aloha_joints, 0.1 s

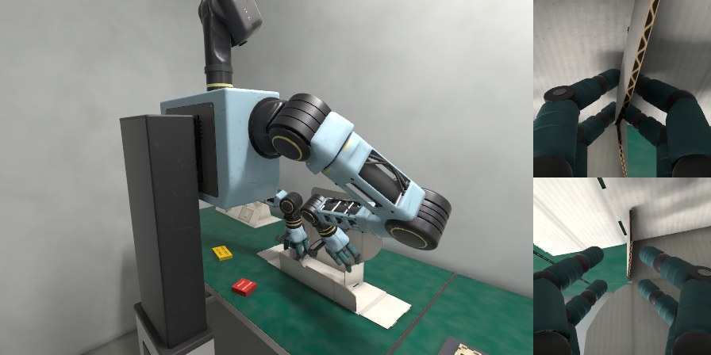R joints 43 38 -89 117 12 -90 13, 401 -132 916, 51 -19 -84, 32 95 -1, 31, tips 19 -24 131, 19 23 131, -19 24 131, -19 -23 131. L joints 43 30 -83 96 40 -74 -19, 399 80 849, 15 -1 -99, -1 100 -1, 0, tips 18 5 129, 19 -7 131, -19 -7 131, -19 5 129. Torso joints 844. Base. Camera -298 -567 1337, 64 75 -19, 76 -65 -2
[0.749, 0.516, -1.457, 1.673, 0.690, -1.298, -0.329, 0.00, 0.018, 0.005, 0.129, 0.019, -0.007, 0.131, -0.019, -0.007, 0.131, -0.019, 0.005, 0.129, 0.753, 0.668, -1.559, 2.040, 0.216, -1.565, 0.222, 0.28, 0.019, -0.024, 0.131, 0.019, 0.023, 0.131, -0.019, 0.024, 0.131, -0.019, -0.023, 0.131, 0.844, 0.000, 0.000, 0.000]

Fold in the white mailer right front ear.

[0.743, 0.496, -1.462, 1.614, 0.703, -1.278, -0.355, 0.00, 0.019, -0.016, 0.116, 0.019, 0.026, 0.106, -0.019, 0.029, 0.104, -0.019, -0.028, 0.105, 0.783, 1.015, -1.504, 2.289, 0.511, -1.408, -0.029, 0.44, 0.019, -0.032, 0.131, 0.019, 0.032, 0.131, -0.019, 0.032, 0.131, -0.019, -0.033, 0.131, 0.843, 0.000, 0.000, 0.000]
